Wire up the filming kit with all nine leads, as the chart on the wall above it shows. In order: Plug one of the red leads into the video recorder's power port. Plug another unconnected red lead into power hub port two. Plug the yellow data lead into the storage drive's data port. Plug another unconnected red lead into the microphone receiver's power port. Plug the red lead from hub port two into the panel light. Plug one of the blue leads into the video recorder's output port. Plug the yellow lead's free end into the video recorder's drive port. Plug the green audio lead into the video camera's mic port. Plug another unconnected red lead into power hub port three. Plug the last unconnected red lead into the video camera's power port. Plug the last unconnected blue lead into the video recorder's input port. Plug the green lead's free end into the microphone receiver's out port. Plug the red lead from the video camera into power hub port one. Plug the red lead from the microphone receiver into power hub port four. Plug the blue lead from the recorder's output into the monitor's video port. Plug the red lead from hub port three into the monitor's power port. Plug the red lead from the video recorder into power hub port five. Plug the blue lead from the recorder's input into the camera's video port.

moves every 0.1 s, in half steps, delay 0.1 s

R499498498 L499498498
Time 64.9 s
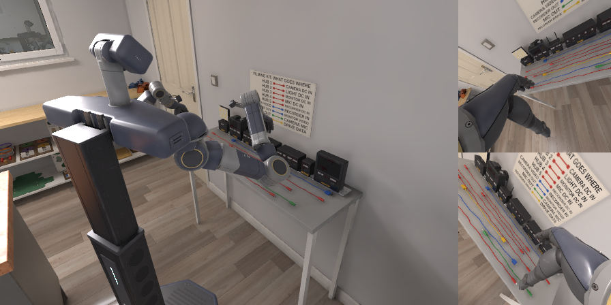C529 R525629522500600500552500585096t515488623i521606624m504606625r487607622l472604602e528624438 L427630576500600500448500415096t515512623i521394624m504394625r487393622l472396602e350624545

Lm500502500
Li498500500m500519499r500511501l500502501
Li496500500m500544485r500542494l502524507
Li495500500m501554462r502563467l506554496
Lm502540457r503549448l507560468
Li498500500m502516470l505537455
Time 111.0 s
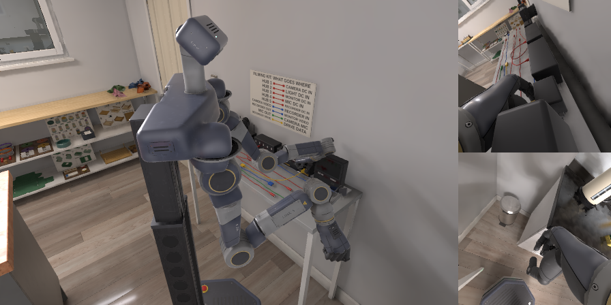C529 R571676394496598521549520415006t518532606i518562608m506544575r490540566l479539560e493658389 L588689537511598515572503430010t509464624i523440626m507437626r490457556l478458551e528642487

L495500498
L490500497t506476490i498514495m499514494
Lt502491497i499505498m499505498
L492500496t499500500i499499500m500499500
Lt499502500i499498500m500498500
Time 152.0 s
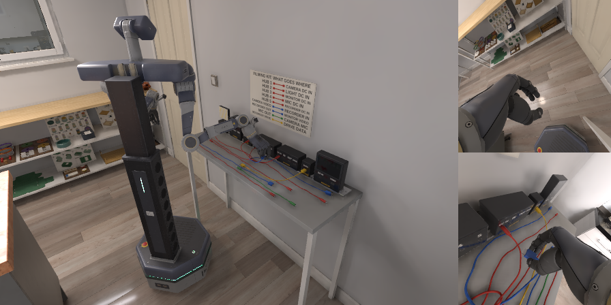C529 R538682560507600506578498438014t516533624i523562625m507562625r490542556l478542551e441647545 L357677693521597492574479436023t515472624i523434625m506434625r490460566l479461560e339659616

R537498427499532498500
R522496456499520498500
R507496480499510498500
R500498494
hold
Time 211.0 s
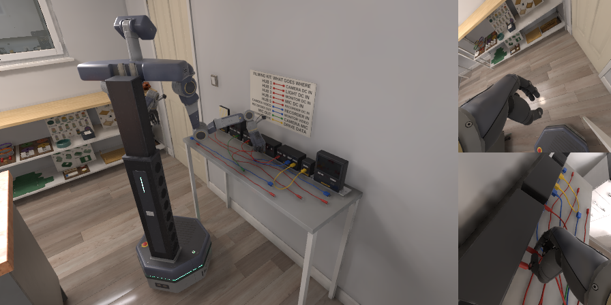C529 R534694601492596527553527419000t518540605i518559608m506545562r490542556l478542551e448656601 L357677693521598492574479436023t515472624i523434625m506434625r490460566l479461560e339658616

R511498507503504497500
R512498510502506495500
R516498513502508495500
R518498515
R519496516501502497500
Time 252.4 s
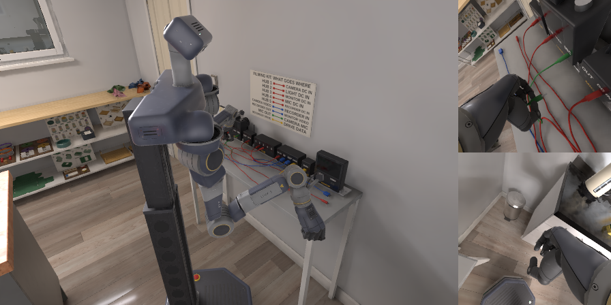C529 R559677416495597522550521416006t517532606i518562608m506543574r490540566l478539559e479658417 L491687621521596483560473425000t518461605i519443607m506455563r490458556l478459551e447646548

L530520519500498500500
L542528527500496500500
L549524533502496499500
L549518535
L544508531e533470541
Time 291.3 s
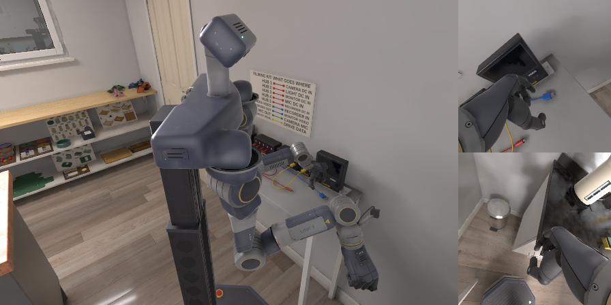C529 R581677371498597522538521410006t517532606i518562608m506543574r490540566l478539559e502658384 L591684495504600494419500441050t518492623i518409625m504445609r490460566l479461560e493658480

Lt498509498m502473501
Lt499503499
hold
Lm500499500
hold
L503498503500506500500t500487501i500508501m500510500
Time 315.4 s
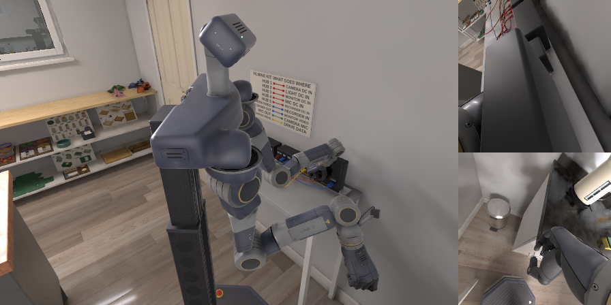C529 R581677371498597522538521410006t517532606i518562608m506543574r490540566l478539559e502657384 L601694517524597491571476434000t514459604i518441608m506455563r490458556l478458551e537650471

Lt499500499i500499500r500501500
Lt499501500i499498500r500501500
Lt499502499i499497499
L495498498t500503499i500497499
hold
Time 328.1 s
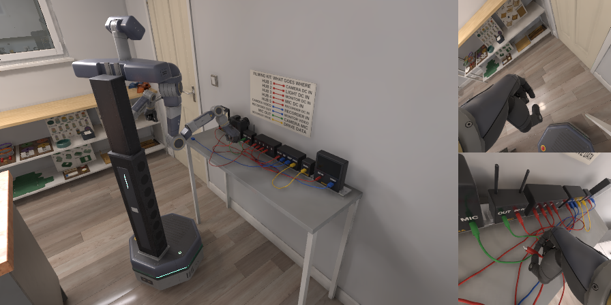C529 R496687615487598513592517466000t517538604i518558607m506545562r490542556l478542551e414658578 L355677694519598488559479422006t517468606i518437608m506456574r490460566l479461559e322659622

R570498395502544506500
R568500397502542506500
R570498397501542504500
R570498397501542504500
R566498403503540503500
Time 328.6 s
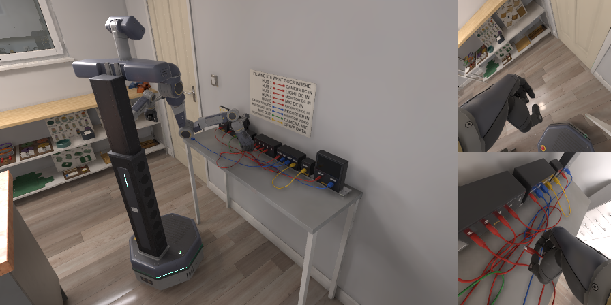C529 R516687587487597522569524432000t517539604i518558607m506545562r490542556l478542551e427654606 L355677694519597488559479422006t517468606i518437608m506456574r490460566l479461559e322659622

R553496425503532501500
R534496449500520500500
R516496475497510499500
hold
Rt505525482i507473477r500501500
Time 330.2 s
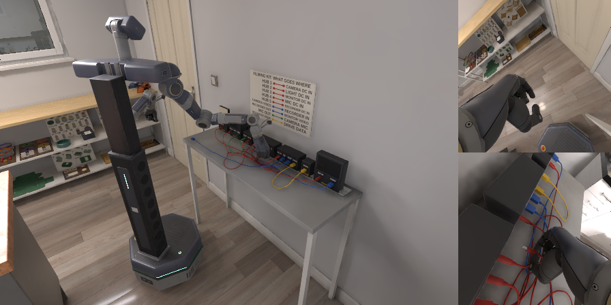C529 R539694582491596525548527416000t517538604i519557607m506545562r490543556l478542551e454641613 L355677694518598488559479422006t517468606i518437608m506456574r490460566l479461559e322659622

R527498520
R516498513
R510498509501504497500
R512496510503506497500
R513498512502506495500
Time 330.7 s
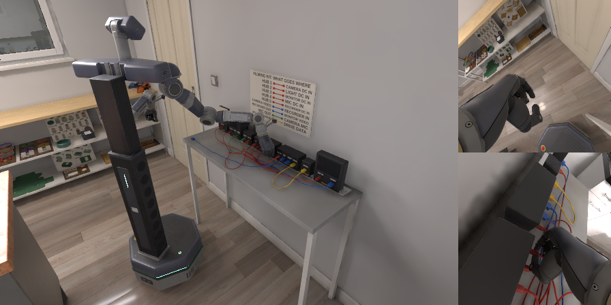C529 R545695587491596526547527416000t516539604i518558607m506545562r490543556l478542551e460638613 L355677694519598488559479422006t517468606i518437608m506456574r490460566l479461559e322659622

R516498513502506495500
R516498515501504497500
R519496516501502497500
R517496517501500497500
R514496514
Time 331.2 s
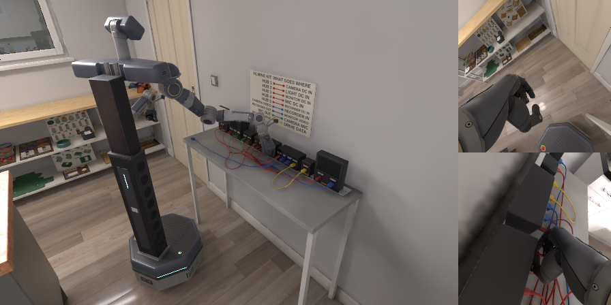C529 R547695588495596527542527413000t513539604i518558607m506545562r490543556l478542551e461636613 L355677694519598488559479422006t517468606i518437608m506456574r490460566l479461559e322659622

R514496514t509525480i507473478
hold
hold
hold
R507498506
R500498500
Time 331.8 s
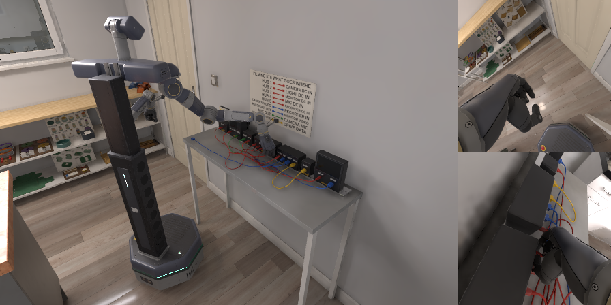C529 R548695588495596528542527413000t512540604i518558607m506545562r490543556l478542551e462636613 L355677694519597488559479422006t517468606i518437608m506456574r490460566l479461559e322659622

R496500495
R493502492t507520486i505478484
R493500492t502507496i502491496
R493500494t499500500i500501500
Rt499499500i499502500
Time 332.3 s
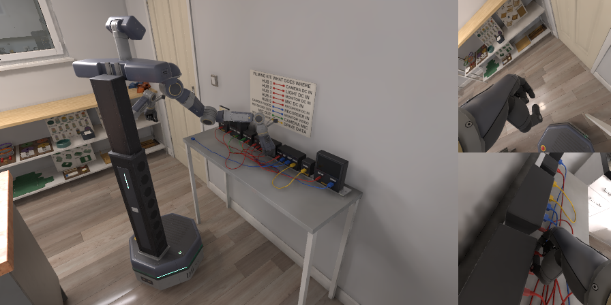C529 R547695588496596528543527414000t513538604i519557608m506545562r490543556l478542551e460637613 L355677694518598488560479423006t517468606i518437608m506456574r490460566l479461559e322659622

Rt499498500i499503500
R494500496t499498500i499503500
Rt500498499
Rt500499499i500501500
R497496499t500499499
R497490497
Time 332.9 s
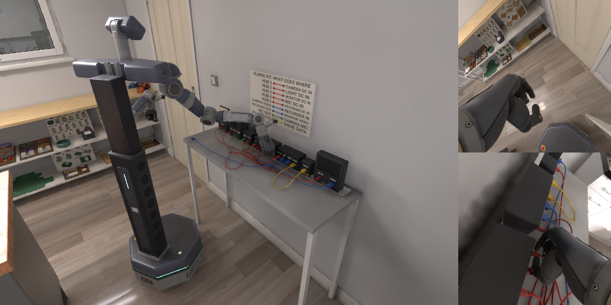C529 R547695587495596528543527414004t512534604i518562608m506545562r490543556l478542551e460638613 L355677694518598488559479422006t517468606i518437608m506456574r490460566l479461559e322659622

R493482494
R481470484t502499502m500499504r500498503l500499503
R467464474t503499502m500498507r500497504e483506511
R455472476500496500500t504499502m500499508r500498507l501498506
R445484489500492500500t503499501m500500507l500499504
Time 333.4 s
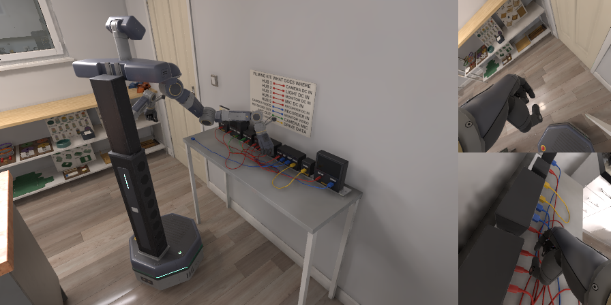C529 R542689583496596528543527414005t515533605i518562608m506543568r490541559l478541553e456639615 L355677694518598488560479422006t517468606i518437608m506456574r490460566l479461559e322658622

R430492518497480499500t502499501m500500502r500500504l500500503
R418494548495468498500m500500502r500500502l500500502
R408494567495460498500m500500502r500500502
R402494575495456498500
R401496578496456495500r500500501l501500501
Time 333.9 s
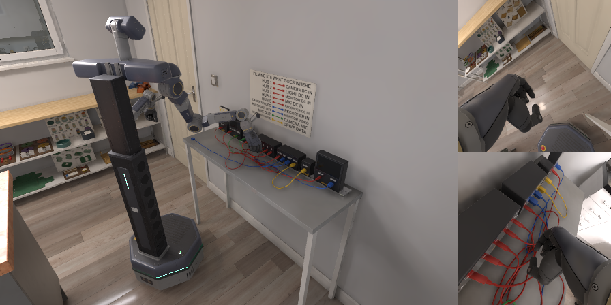C529 R523687591492597523562523425006t517532606i518562608m506543573r490540565l478540558e436650613 L355677694518598488560479422006t517468606i518437608m506456574r490460566l479461559e322659622

R401496578496456495500m500500501
R401496578497454497500
R402496580499454496500
R402498580499456496500
R399500578499456498500
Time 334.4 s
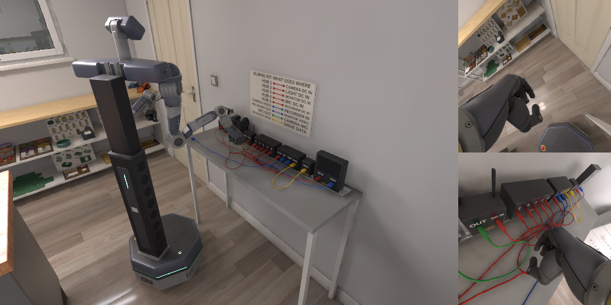C529 R497686612490598514589515457006t517532606i518562608m506543574r490540566l479540559e414658579 L355677694518598488559479422006t517468606i518437608m506456574r490460566l479461559e322659622

R397498579499454498500
R398498581500454496500
R400498580500456496500
R399498578500456496500
R399496578502456495500e524502508
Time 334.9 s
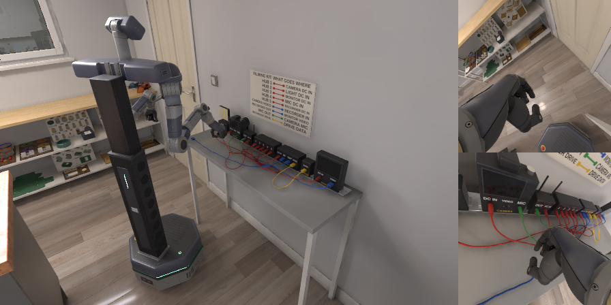C529 R469685634490599508599510497006t517532606i518562608m506543574r490540566l479540559e420655560 L355677694518598488560479422006t517468606i518437608m506456574r490460566l479461559e322659622

R399496578502456495500
R401498578502454493500
R404496579502454493500
R403496577502456495500
R408496573505460496500
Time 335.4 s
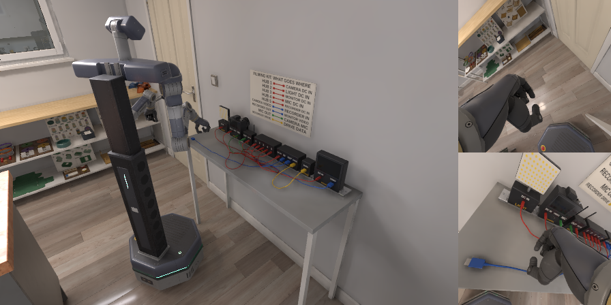C529 R442684656494600505592504539006t517532606i518562608m506543574r490540566l479540559e423657567 L355677694518598488560479422006t517468606i518437608m506456574r490460566l479461559e322659622

R429496555505468496500
R453496535504478499500
R478498517
R493500505
R499500498500500500500
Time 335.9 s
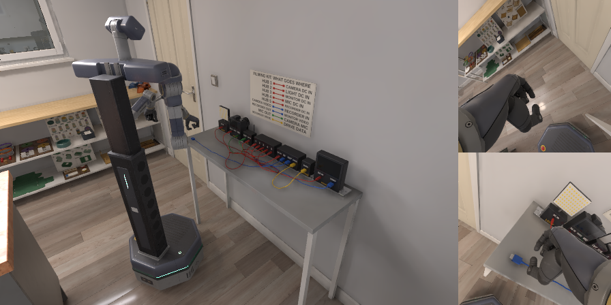C529 R426684669495600506579500561006t517532606i518562608m506543574r490540566l479540559e420658576 L355677694519597488559479422006t517468606i518437608m506456574r490460566l479461559e322659622

hold
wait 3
Rt500499501i499502502m500500501
Rt501492509i499510511m499501512
Rt500477517i498525517m499515535
Rt501465515i505536513m498537546
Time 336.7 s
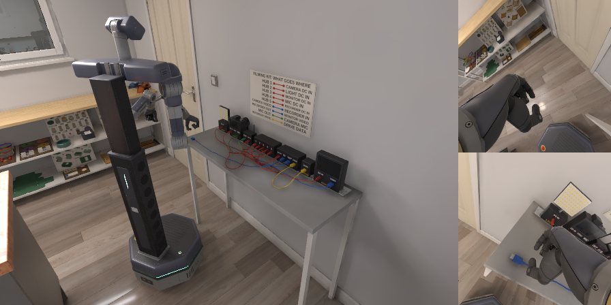C529 R426684669495600506579500561015t518527613i517570616m505543583r490540566l479540559e420658576 L355677694519597488559479422006t517468606i518437608m506456574r490460566l479461559e322659622

Rt500466506i506530504m501557535
Rt497479500m501542516
Ri503505499m502528502
Rm501511499
hold
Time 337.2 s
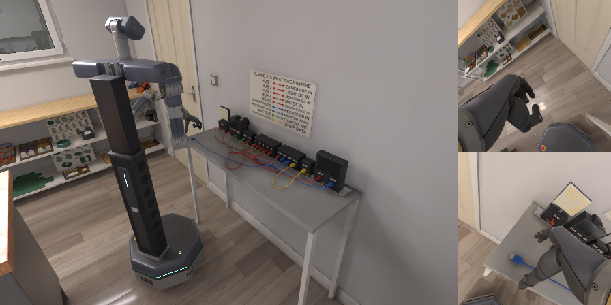C529 R426684669495600506579500561096t515488623i523606624m506603626r490540566l479540559e420658576 L355677694519597488559479422006t517468606i518437608m506456574r490460566l479461559e322659622

hold
R499510498t500508501i500492501m500492500
R499522498t500511501i500488501m500488500
R499524498t500514501i500487500m500488500
R499516498t500512500i500489500m500488500
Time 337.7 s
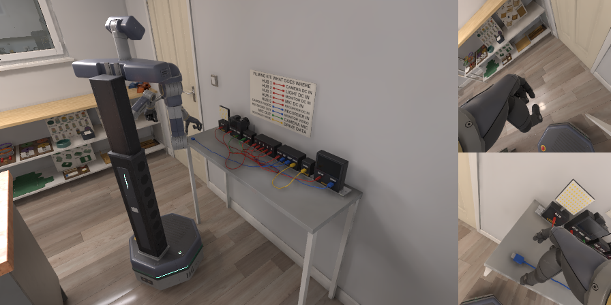C529 R426687669495600506579500561083t515497624i524595626m506596625r490540566l479540559e420658575 L355677694519597488559479422006t517468606i518437608m506456574r490460566l479461559e322659622

R501508497t500512500i500488500m500488500
R499502498t500513500i500488500m500488500
Rt500512500i500489500m500488500
Rt500510500i500488500m500488500
Rt500509500i500488500m500488500
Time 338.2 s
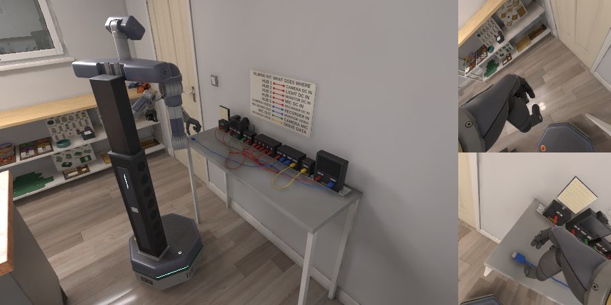C529 R426689669495600506579500561045t515516624i524577626m506577625r490540566l479540559e421658574 L355677694519597488559479422006t517468606i518437608m506456574r490460566l479461559e322659622

Rt500509500i500494500m500495500
Rt500503500i500495500m500495500
Rt500504500i500498500m500496500
Rt500503499i500497499m500497499
Rt501515496i499492498m500493497r500500498l500500499
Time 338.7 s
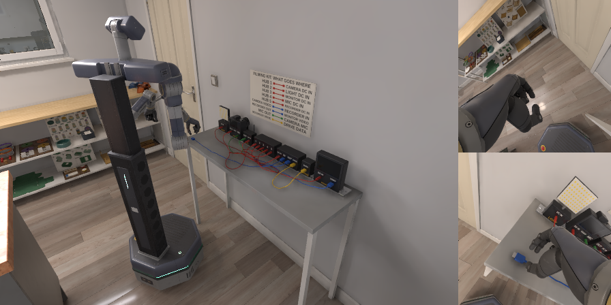C529 R426689669495600506579500561026t515525625i524566626m506567625r490540566l479540559e421658574 L355677694519597488559479422006t517468606i518437608m506456574r490460566l479461559e322659622

Rt500503499i500498499m500498499r499500500l500499500
Rt501508498i500496499m500496499r500500498l500500499
Rt499494502i501505501m500503502r500500501l500500501
hold
R499500498
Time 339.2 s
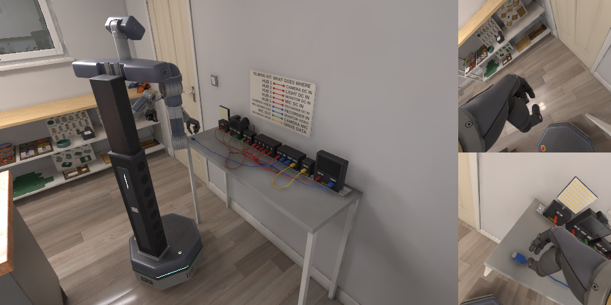C529 R426689669495600506579500561019t515530624i524565625m506565625r490540566l478539559e421658574 L355677694519597488559479422006t517468606i518437608m506456574r490460566l479461559e322659622

R495506504
R490514508500504500500
R490526508
R495538504
R498542501
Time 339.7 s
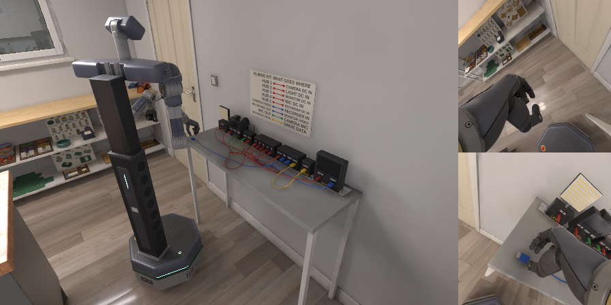C529 R424694671495600506580500560022t514528624i524566625m506565625r490540566l478539559e420658575 L355677694519597488559479422006t517468606i518437608m506456574r490460566l479461559e322659622

R499538498
R499524496
R500512496t501504500i500497500m500496500
R499504498t501505500i500496500m500495500
Rt500505500i500496500m500495500
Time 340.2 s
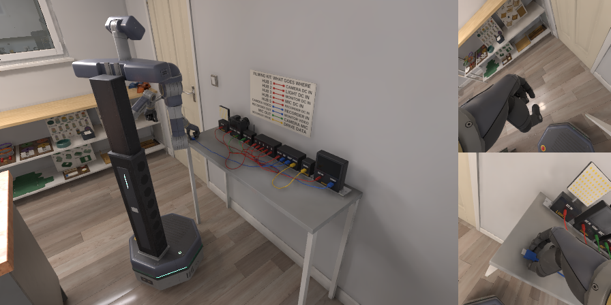C529 R424700671495600506580500560018t515530624i524564625m506563626r490540566l478539559e421658574 L355677694519598488559479422006t517468606i518437608m506456574r490460566l479461559e322659622

Rt500499500i500496500m500500499
Rt501512497i499496499m500495498r500500499l500500499
Rt502524491i498491496m499489495r500500497l501500497
Rt504533485i497487494m499485493
Rt504531486i498486495m499485493r500500497l501501497
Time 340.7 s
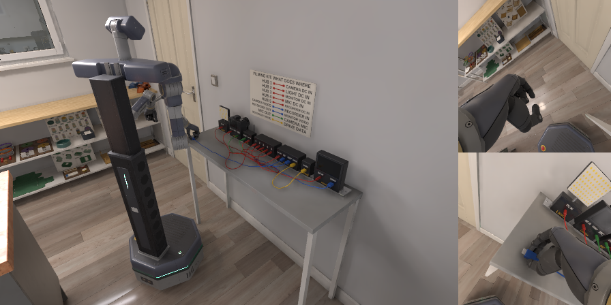C529 R424701671495600506580500560014t515533624i524562625m506562625r490540564l479539557e421658574 L355677694519597488559479422006t517468606i518437608m506456574r490460566l479461559e322659622

Ri498485495m499484493r500500497
Ri498484495l500500498
Rt503529487r500500497l500500498
R501498497
R501486497r500501497l500501498
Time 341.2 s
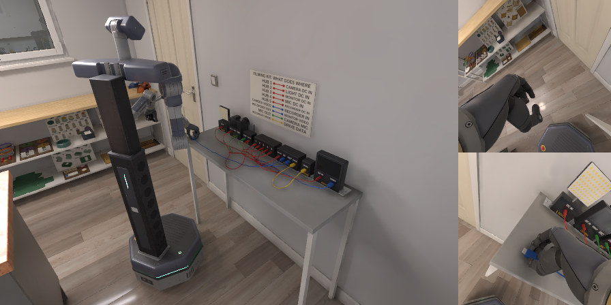C529 R424700671495600506580500560014t515533624i524563625m505562625r490540560l479540554e421658574 L355677694519597488559479422006t517468606i518437608m506456574r490460566l479461559e322659622

R507470495502502499500
R524446485502506499500
R549430471500514500500i498484494r500501498l500501498
R576432457500532500500
R597446445500552500500
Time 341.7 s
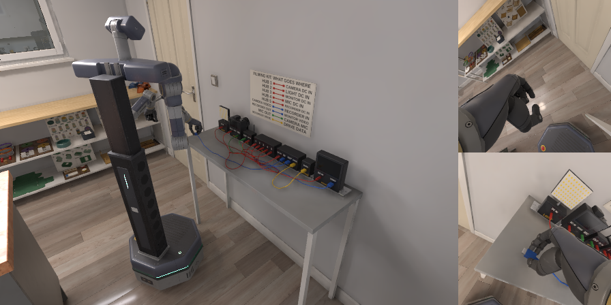C529 R432688667496600507585500553014t515533624i524563625m505562625r490541557l478542551e421658573 L355677694519597488559479422006t517468606i518437608m506456574r490460566l479461559e322659622

R607468438500564500500r499502499
R610488440500570500500
R610496440501574497500
R606498441501574497500
R586500451499574498500
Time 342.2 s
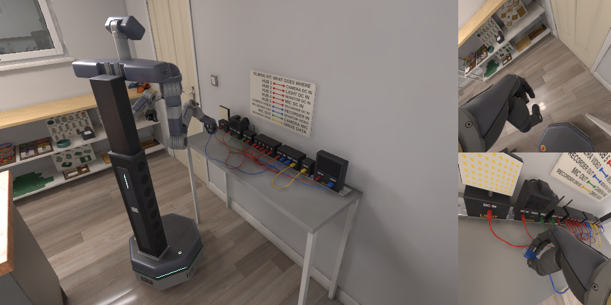C529 R462682651501600509600499492014t515533624i524563625m505562625r490543556l478542551e418658575 L355677694519598488559479422006t517468606i518437608m506456574r490460566l479461559e322659622

R563500464499574498500e474498574
R535500480499572498500
R508500493499570498500t502529488i497484494
R499498498499560498500
R498498501499546498500
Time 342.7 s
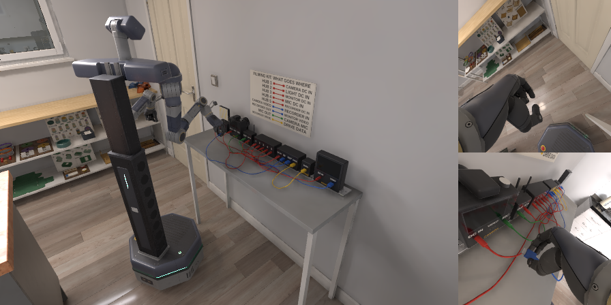C529 R474682644507600506572499431014t515533624i524562625m505562625r490543556l478542551e412657594 L355677694518598488560479422006t517468606i518437608m506456574r490460566l479461559e322658622

R500500500499528498500
R499500498
R499500498500502500500
hold
hold
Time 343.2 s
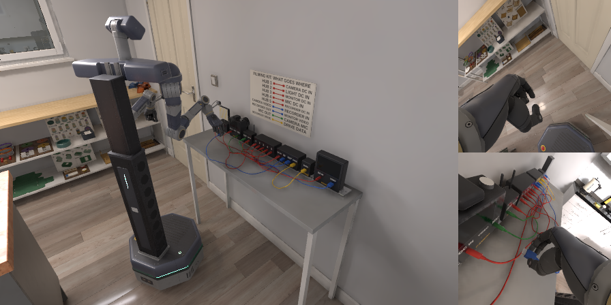C529 R474682644509599504559498419014t515533624i523562625m505562625r490543556l478542551e411655602 L355677694519598488559479422006t517468606i518437608m506456574r490460566l479461559e322658622

R506504504500502500500
R518510513500506500500
R534520523501510497500
R547528534503514497500
R553526540501512497500
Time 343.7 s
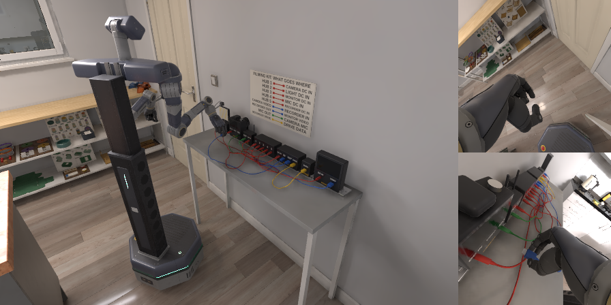C529 R479686648510599504554498416014t514533624i523562625m505562625r490543556l478542551e412654607 L355677694519598488559479422006t517468606i518437608m506456574r490460566l479461559e322658622

R553520540501510497500
R549510535
R542502527
R528498517
R514498510
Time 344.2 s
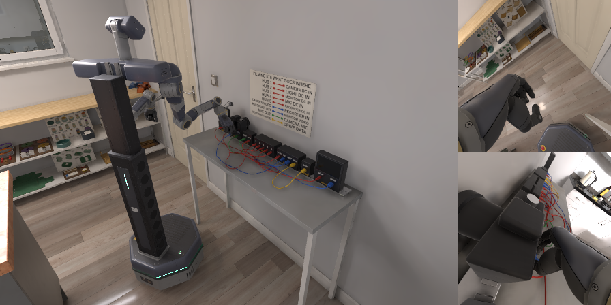C529 R493690658511599504549498413014t514533624i523562625m505562625r490543556l478542551e419646622 L355677694519598488559479422006t517468606i518437608m506456574r490460566l479461559e322658622

R507498506
R502498506502498499500
R502498510502496499500
R503498514502494499500
R509498512503494497500
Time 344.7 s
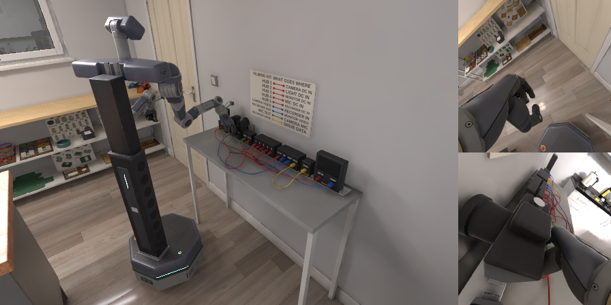C529 R494690660511599504551498414014t514533624i523562625m505562625r490543556l478542551e420645625 L355677694519597488559479422006t517468606i518437608m506456574r490460566l479461559e322658622

R513498512505496492500
R514498514507496489500
R515498516507496491500
R511498513506498493500
R509498514t509528488
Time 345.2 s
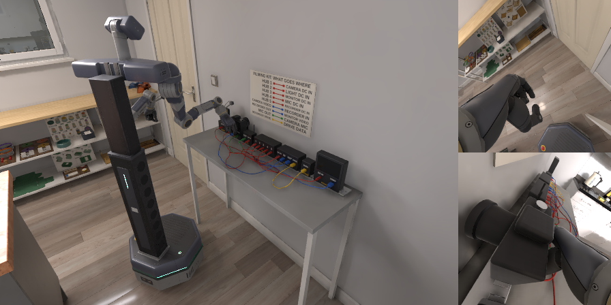C529 R496690661516598507552498414013t509534623i523562625m505563626r490543556l478542551e420645624 L355677694519597488559479422006t517468606i518437608m506456574r490460566l479461559e322658622

hold
Rt509529487i498485494
hold
hold
hold
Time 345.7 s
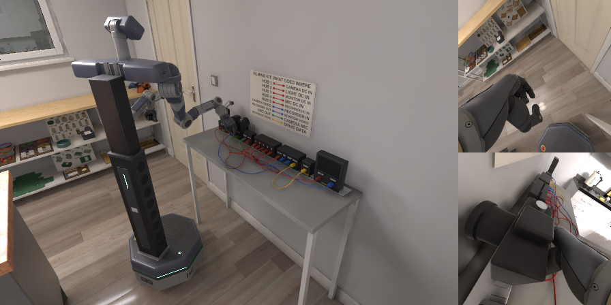C529 R497690661517598508552498414013t508535623i522562625m505564626r490543556l478542551e420645624 L355677694519597488559479422006t517468606i518437608m506456574r490460566l479461559e322658622

R502498506
R500498500
R496498495
R492498490t507522491i499489496m500487494
Rt502508498i500496499m500495499
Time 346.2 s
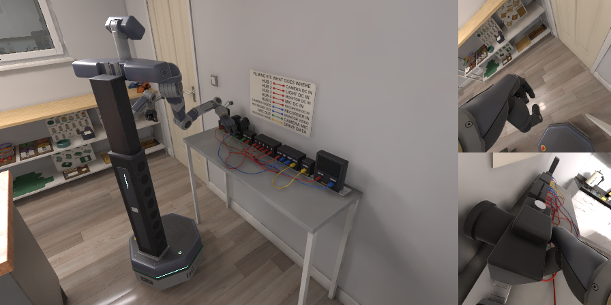C529 R496690661518598509553498415014t510534623i523562625m505563626r490543556l478542551e419647622 L355677694518598488560479422006t517468606i518437608m506456574r490460566l479461559e322658622

Rt499500500i499501500m500501500
Rt499499500i499502500m500503500
Rt499498500i499503500m499504500
Rt499497499i500504500m499504500
Ri500503500m500502500
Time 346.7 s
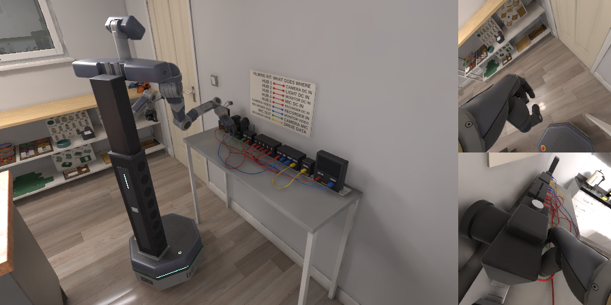C529 R496689660518598509553498415020t509531624i522565625m505567626r490543556l478542551e419647621 L355677694519598488559479422006t517468606i518437608m506456574r490460566l479461559e322658622

R499500498t501497500i501500500r500499502l500499501
R499498498t503497501i501499500m501499500r500498504l500498504
R497492497t504498501i501500500r501497505l501497504
R492482495t504499500m501499499r500499506l501499505
R479472484t503500500r500500504
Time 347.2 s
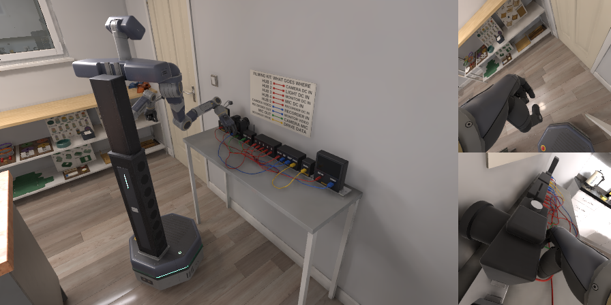C529 R495688660518598509553498415025t512527624i523567625m505568626r490540560l478539554e419647621 L355677694518598488559479422006t517468606i518437608m506456574r490460566l479461559e322658622

R465466475500498500500r500501503l500500502
R450470463500490500500r500500502l500500502
R438476453500478500500r500500502
R427480442498458501500l501500502
R418478435498442501500r500499501
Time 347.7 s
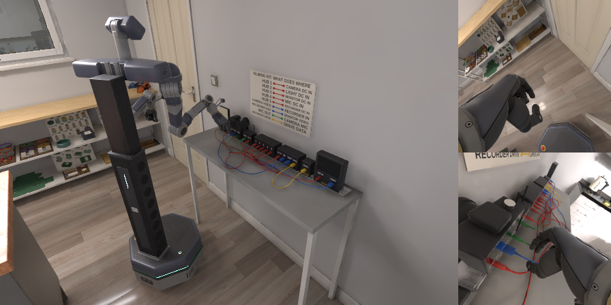C529 R483681651517598512563498422025t515527624i524567625m506567625r490541565l478539558e413653609 L355677694518597488559479422006t517468606i518437608m506456574r490460566l479461559e322658622

R415476433500432500500
R418476435501430502500
R430480445499440503500
R447486460499456503500
R469494480499476503500e533482447
